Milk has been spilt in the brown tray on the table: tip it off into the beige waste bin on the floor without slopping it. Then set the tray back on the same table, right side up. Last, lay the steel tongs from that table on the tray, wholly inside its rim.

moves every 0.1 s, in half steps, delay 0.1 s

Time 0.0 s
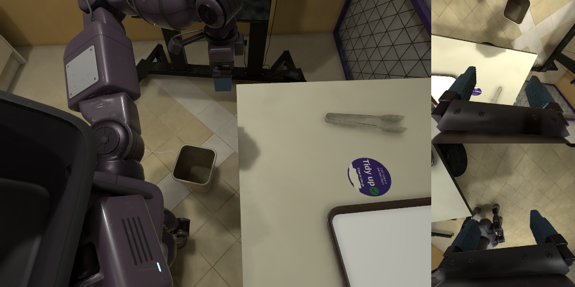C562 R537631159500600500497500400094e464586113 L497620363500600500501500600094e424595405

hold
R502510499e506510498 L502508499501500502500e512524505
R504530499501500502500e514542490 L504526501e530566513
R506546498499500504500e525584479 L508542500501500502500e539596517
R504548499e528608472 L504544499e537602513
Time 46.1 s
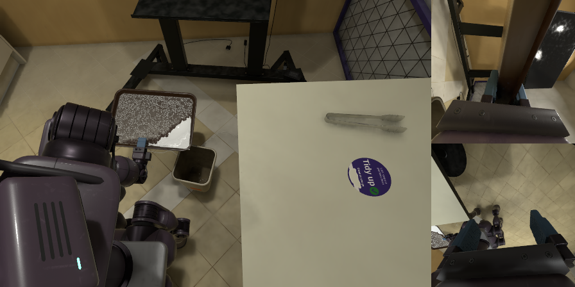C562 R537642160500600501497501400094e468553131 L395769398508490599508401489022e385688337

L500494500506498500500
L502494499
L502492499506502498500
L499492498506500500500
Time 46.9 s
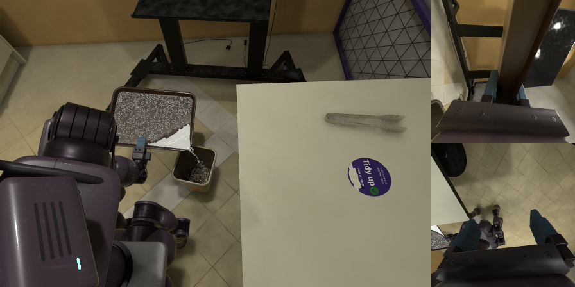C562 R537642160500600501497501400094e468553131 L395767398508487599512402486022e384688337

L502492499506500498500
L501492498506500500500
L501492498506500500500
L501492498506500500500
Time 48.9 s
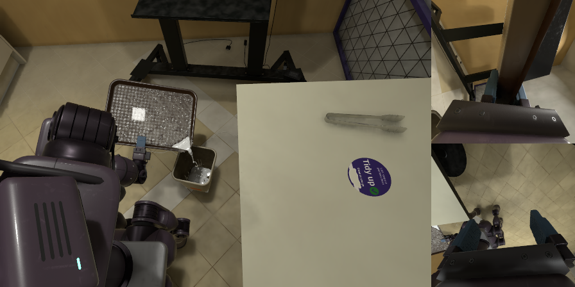C562 R537642160500600501497501400094e468553131 L397760396511475596525407473022e382687336

L505486497509500504500
L505486495508498506500
L505484495508498506500
L505484495510500506500
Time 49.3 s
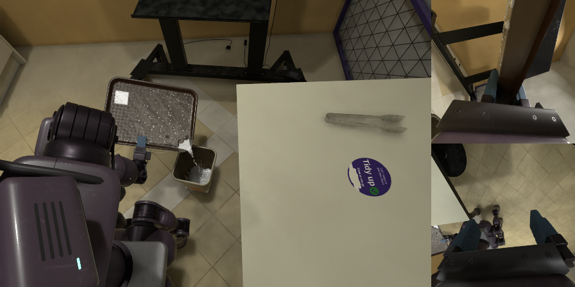C562 R537642160500600501497501400094e468553131 L398757395512471595530410469022e380686336

L505482495510500506500
L507480494510500508500
L508478492513500509500
L510478491513500509500
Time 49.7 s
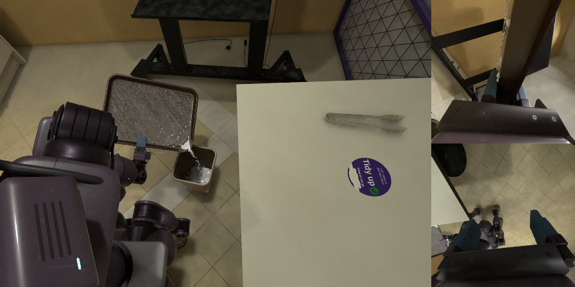C562 R537642160500600501497501400094e468553131 L400754394514467593535414464022e378685336

L512476489513500509500
L512476489513500511500
L512476489513498511500
L512476489513498511500
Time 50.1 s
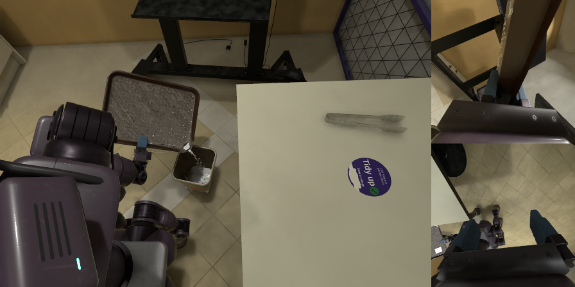C562 R537642160500600501497501400094e468553131 L402749392517461590543420457022e376683336

L513478488513500509500
L512480489513500509500
L510482491510500508500
L507486494508500506500
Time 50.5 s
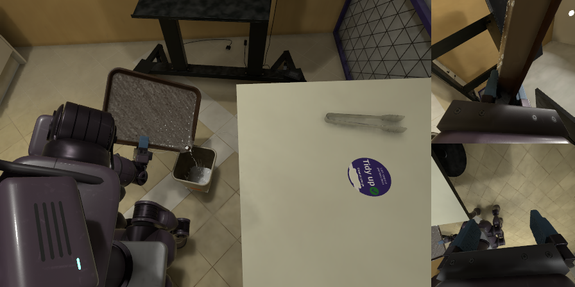C562 R537642160500600501497501400094e468553131 L405745389520456587550428452022e374682336

L507488494507502504500
L505492495507500502500
hold
L502498499
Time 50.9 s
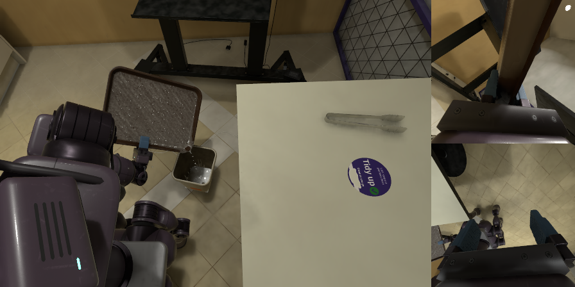C562 R537642160500600501497501400094e468553131 L406743388522454586552431450022e373681337

hold
hold
hold
hold
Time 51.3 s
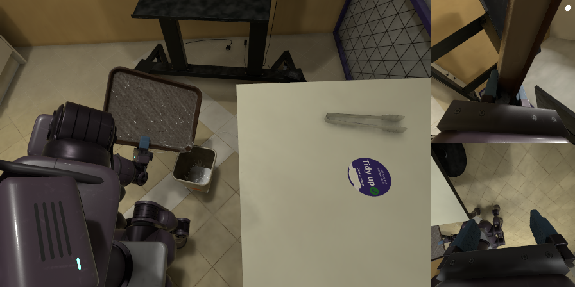C562 R537642160500600501497501400094e468553131 L406743388521454586552431450022e373681336

hold
hold
L501498502
hold
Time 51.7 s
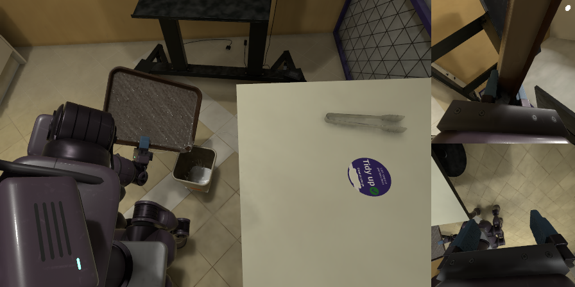C562 R537642160500600501497501400094e468553131 L406743388522454586552431450022e373681336

hold
hold
hold
hold
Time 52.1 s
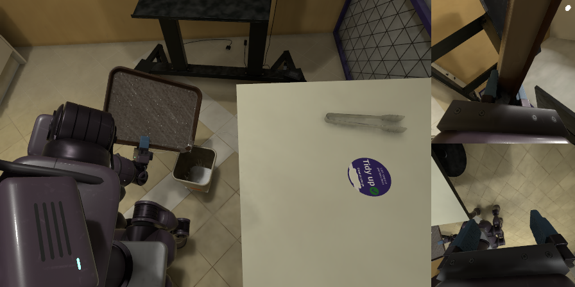C562 R537642160500600501497501400094e468553131 L406743388522454586552431450022e373681337

hold
hold
hold
hold
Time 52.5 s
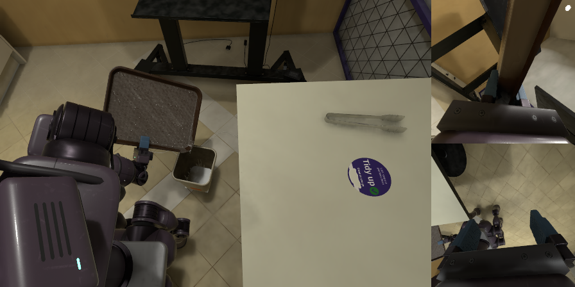C562 R537642160500600501497501400094e468553131 L406743388522454586552431450022e373681337

hold
hold
hold
hold
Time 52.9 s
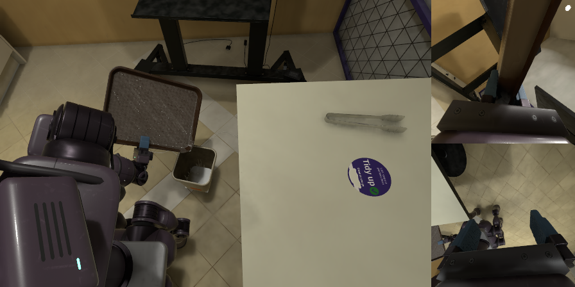C562 R537642160500600501497501400094e468553131 L406743388522454586552431450022e373681337

hold
hold
hold
hold
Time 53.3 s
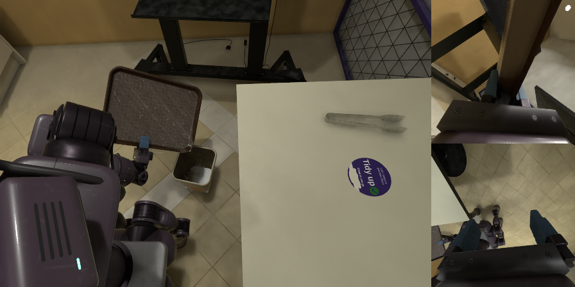C562 R537642160500600501497501400094e468553131 L406743388522454586552431450022e373681337

hold
hold
hold
hold
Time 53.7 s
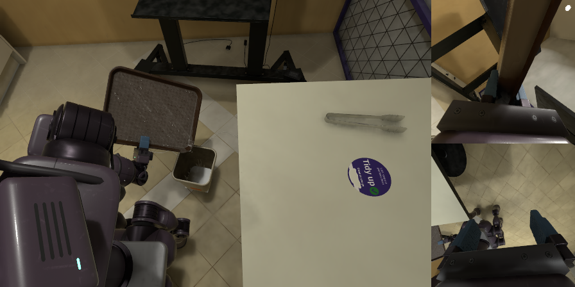C562 R537642160500600501497501400094e468553131 L406743388521454586552431450022e373681337

hold
hold
hold
hold
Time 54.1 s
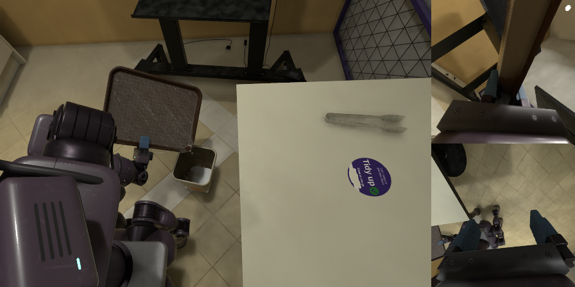C562 R537642160500600501497501400094e468553131 L406743388521454586552431450022e373681337

hold
hold
hold
hold
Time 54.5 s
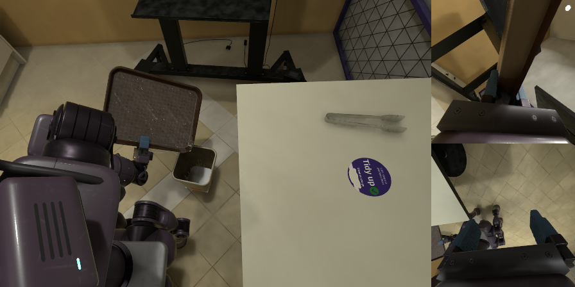C562 R537642160500600501497501400094e468553131 L406743388522454586552431450022e373681337

hold
hold
hold
hold
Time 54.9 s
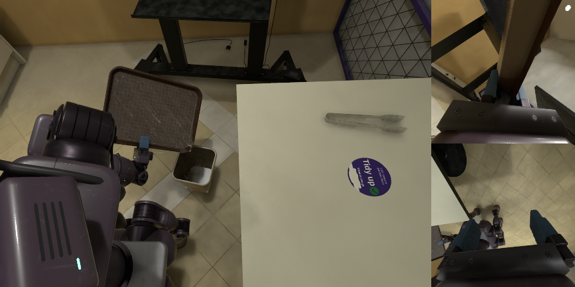C562 R537642160500600501497501400094e468553131 L406743388522454586552431450022e373681337

hold
hold
hold
hold
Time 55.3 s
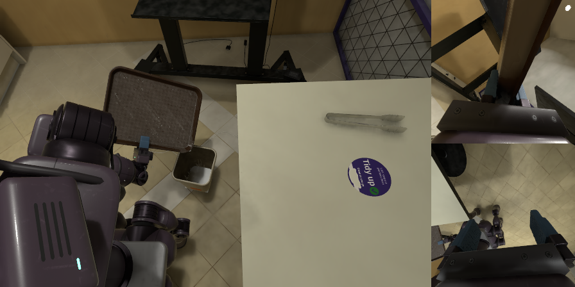C562 R537642160500600501497501400094e468553131 L406743388522454586552431450022e373681337

hold
hold
hold
hold
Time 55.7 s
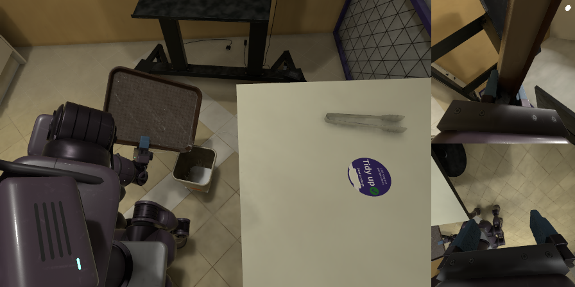C562 R537642160500600501497501400094e468553131 L406743388522454586552431450022e373681337

hold
hold
hold
hold
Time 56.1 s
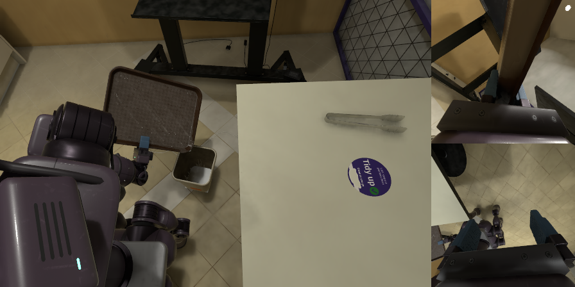C562 R537642160500600501497501400094e468553131 L406743388522454586552431450022e373681337

hold
hold
hold
hold
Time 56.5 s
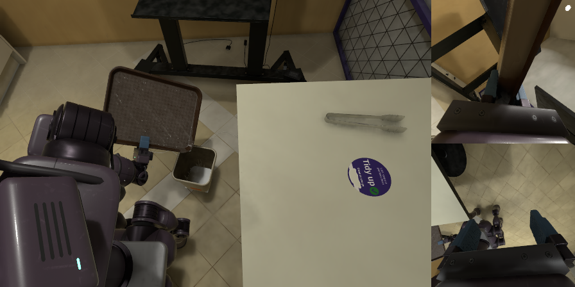C562 R537642160500600501497501400094e468553131 L406743388522454586552431450022e373681337

hold
hold
hold
hold
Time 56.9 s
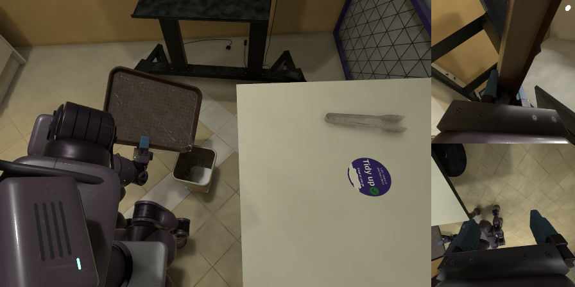C562 R537642160500600501497501400094e468553131 L406743388522454586552431450022e373681337

hold
hold
hold
hold
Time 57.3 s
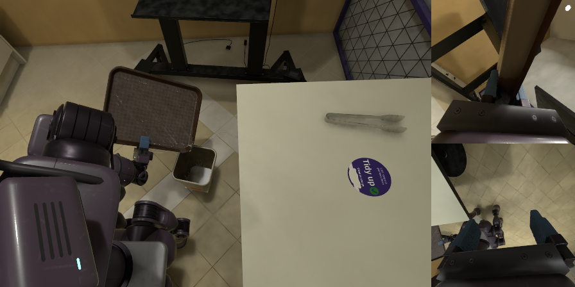C562 R537642160500600501497501400094e468553131 L406743388522454586552431450022e373681337

hold
hold
hold
hold
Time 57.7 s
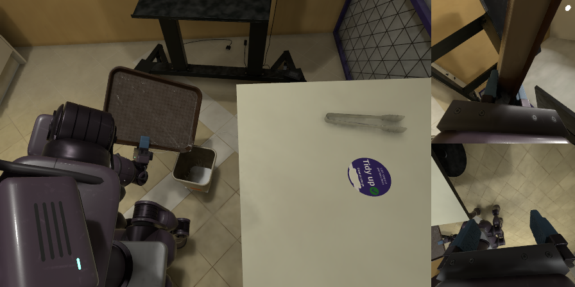C562 R537642160500600501497501400094e468553131 L406743388522454586552431450022e373681337

L500492500501502498500
L500486500498506494500
L499478502493510489500
L497472505488514487500
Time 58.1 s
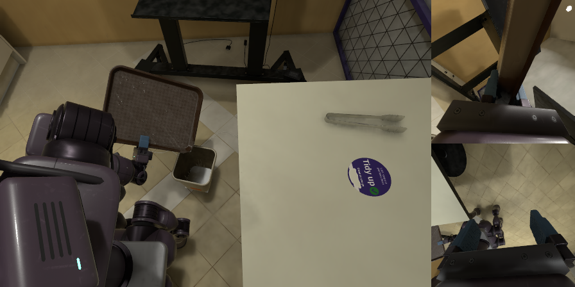C562 R537642160500600501497501400094e468553131 L406741388523456587549428450022e371680337

L497464505485518483500
L499456504482520480500e448448507
L501452504480522480500
L501450502481522482500
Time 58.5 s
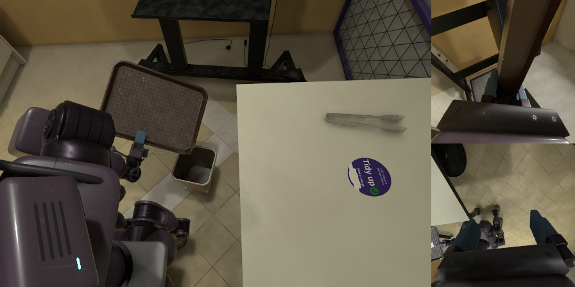C562 R537642160500600501497501400094e468553131 L406733389530466589532416457022e361671339

L501450502479522483500
L500448500479522483500
L501444498479524485500
L501440498480524487500
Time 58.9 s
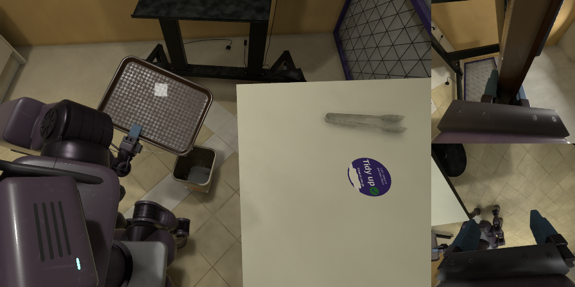C562 R537642160500600501497501400094e468552131 L406723390542478588515406470022e351656344

L503434497479524489500
L506428492481526491500
L509420485486526493500
L509416481493524496500
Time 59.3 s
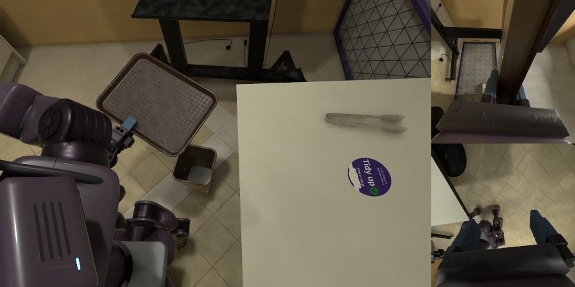C562 R537642160500600501497501400094e468552131 L407708388557490581504401485022e343637352

L516422473499522496500
L524430467503520497500
L539442459504520499500
L551452451503520497500
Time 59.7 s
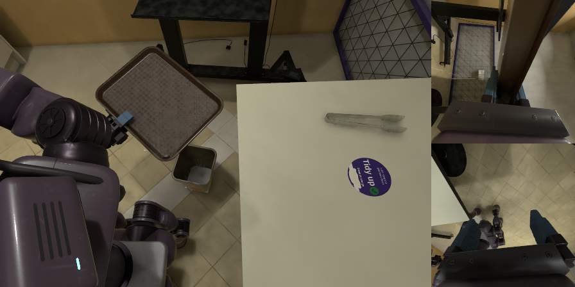C562 R537642160500600501497501400094e468552131 L411692382570492571502401487022e341619357

L561462447503520497500
L564470444501520498500
L566476444499520496500
L568482445499520496500e517520525
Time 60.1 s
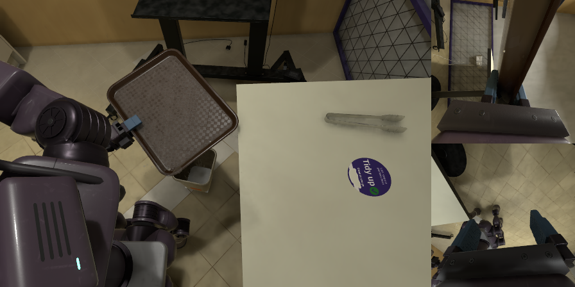C562 R537642160500600501497501400094e468552131 L424684370580492559500401487022e342615361

L570486444499520498500
L570488444499518498500
L572490444499518496500
L574492443497518497500
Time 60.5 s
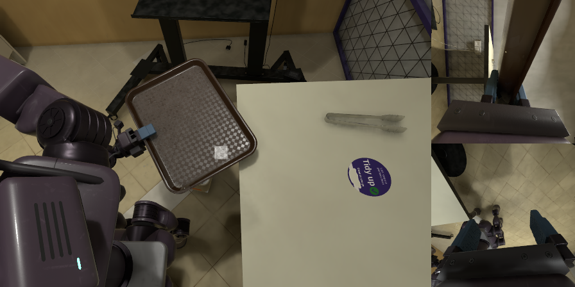C562 R537642160500600501497501400094e468553131 L440681358588493546499401488022e345620365

L574496443498518499500
L574496443498518499500
L574498443497518497500
L574498443497518497500
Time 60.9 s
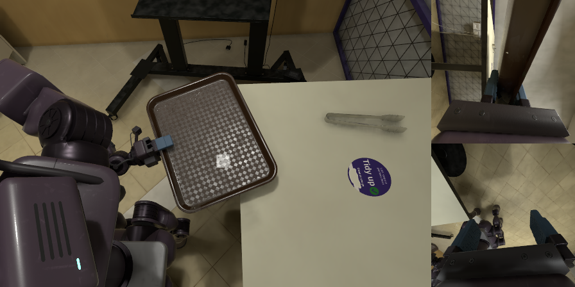C562 R537642160500600501497501400094e468553131 L456680346594495533498400491022e350631368

L576500443498518499500
L576502441496518499500
L577504440495518497500
L578506442495518497500e557582496
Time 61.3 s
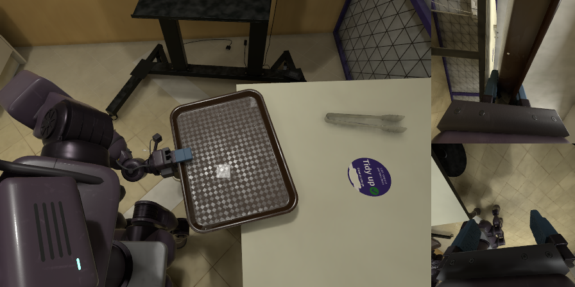C562 R537642160500600501497501400094e468553131 L472681333598497520498400494022e358646368

L578508442496518499500e560580493
L576512441498518499500e563578488
L574518443498516499500e565574489
L569526447496516499500
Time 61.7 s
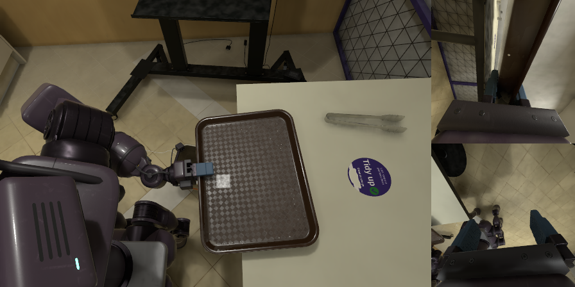C562 R537642159500600501497501400094e468552132 L488683321600498506499400496022e370663366

L557530458496512499500
L540532471498508499500
L522528482499506498500
L510524491496502499540
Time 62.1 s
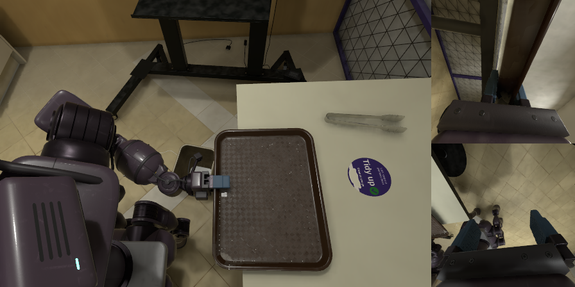C562 R537642160500600501497501400094e468552132 L499690312600500497500400498022e382675363

L503514497496500499540
L502506499501500498540
L502504499502500499540
L500500500500500500540
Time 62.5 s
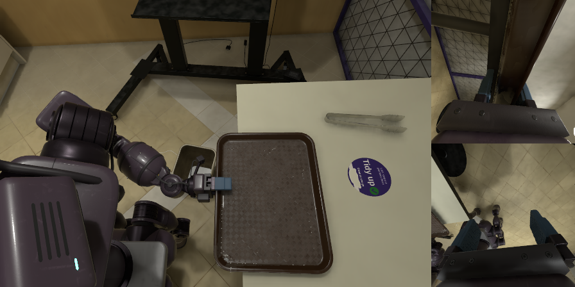C562 R537642159500600501497501400094e468552132 L500692312600499496499400500042e384676363

L500498500500500500540
L500500500500500500532
hold
hold
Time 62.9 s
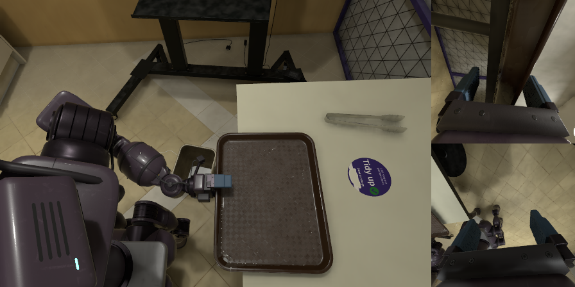C562 R537642160500600501497501400094e468552132 L500692312600499497499400500091e384676363

hold
L502500501
L511504501
L520506499
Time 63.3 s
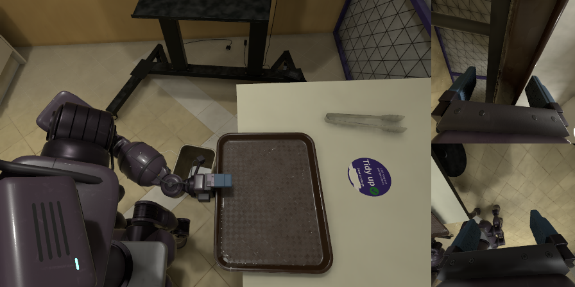C562 R537642159500600501497501400094e468552132 L500692312600499497499400500094e384676363

L535506499
L548504500
L554502500
L551500499
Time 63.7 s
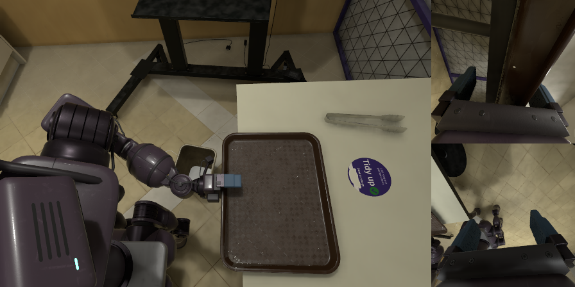C562 R537642160500600501497501400094e468552132 L509693312600499496499400500094e390680362

L541500500
L531500500
L516502500
hold
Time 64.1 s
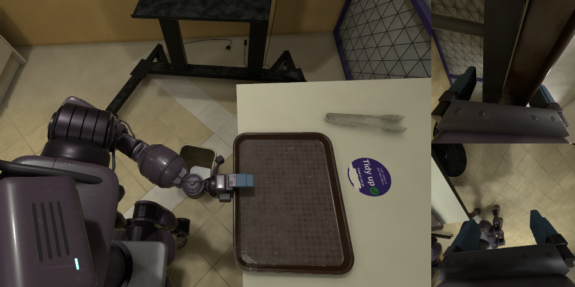C562 R537642160500600501497501400094e468552132 L517693311600499496499400500094e397684361

hold
hold
L489500507
L475498517e479482516
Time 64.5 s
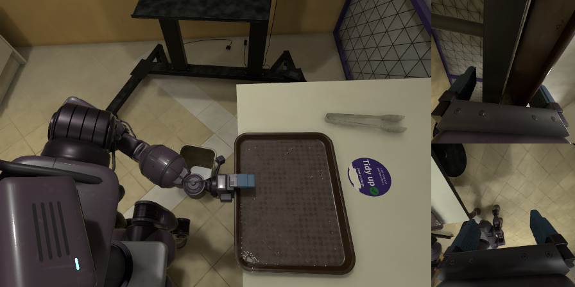C562 R537642159500600501497501400094e468552132 L517693311600499496499400500094e398685360

L457496532e460466529
L440496549e443450536
L431492561e433434542
L429486570e436420550
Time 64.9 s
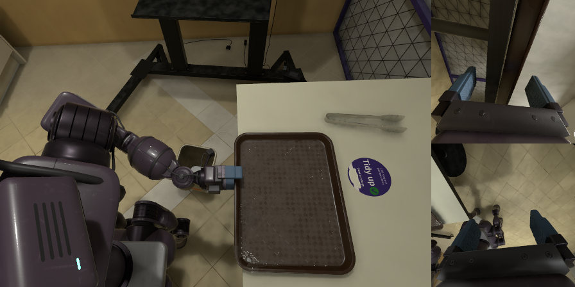C562 R537642159500600501497501400094e468553131 L506693320600500497500400500094e389677366

L433478577498498501500e444410556
L443470581497498503500
L465460586495496503500
L483452587493494504500
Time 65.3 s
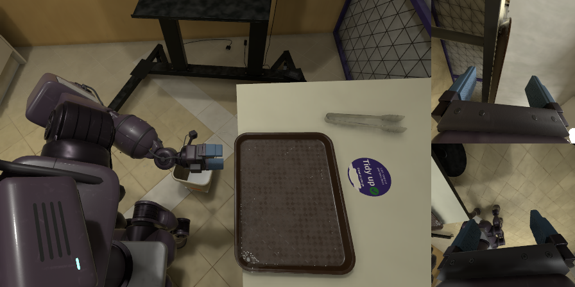C562 R537642160500600501497501400094e468552131 L492688337600502497502400502094e377658378

L508448585491494506500
L529444579490492509500e516438545
L551444569488490511500e544444557
L566446561487488514500e571442566
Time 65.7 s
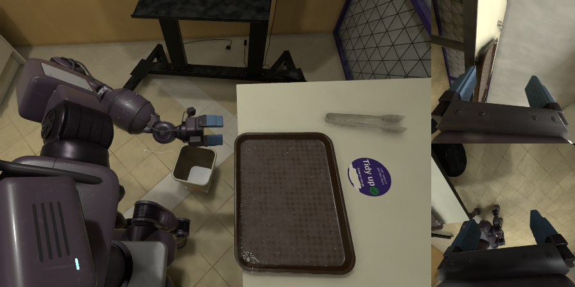C562 R537642159500600501497501400094e468552131 L495676356600507502507401509094e376641388

L578450552485488514500e595436570
L585454542483486515500
L592460534482486517500
L595464531480484518500e623430544
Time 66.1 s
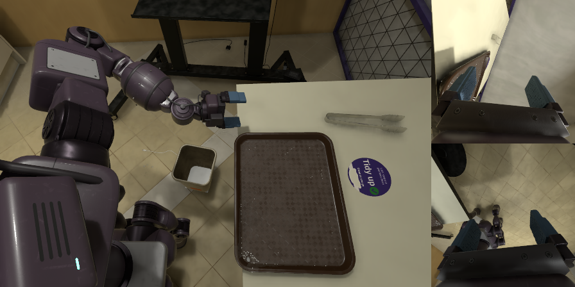C562 R537642160500600501497501400094e468552132 L513666366598519510517404522094e394628402

L596472527478484520500e626430533
L597478522479484522500e625430519
L598484518477482523500e626428506
L594486513476482521500e617426496
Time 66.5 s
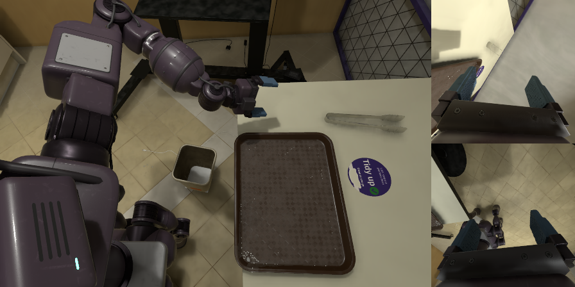C562 R537642160500600501497500400094e468552132 L534660372592536516527412540094e421613410

L575490509480486518500e597436491
Re500500500 L558496510485488514500e564472492
L551498507485488514500e542516493
L553498507483488515500e536546495
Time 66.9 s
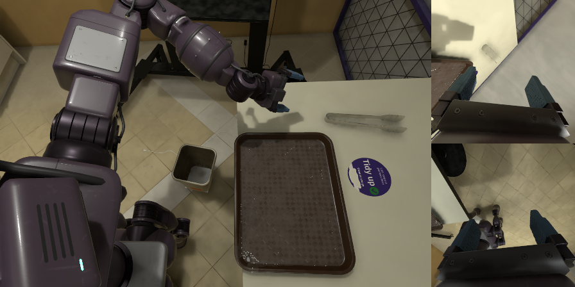C562 R538642159500600501497501400094e468553131 L550658375585549520532422554094e442601409

L557506504484488517500e541568491
L563508502482486517500e545574488
L566508499478484520500e557576481
L568510499476484521500
